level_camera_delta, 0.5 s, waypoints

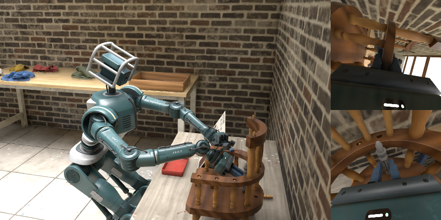R 323 676 1137, 82 48 -32, -37 0 -93, 21. L 297 639 1286, 30 -1 -95, 1 -100 1, 20. Base. Camera 965, 0 32 95, 100 0 0

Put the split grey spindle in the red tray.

R500499500500500500479 L500500500500500500524 B500500500
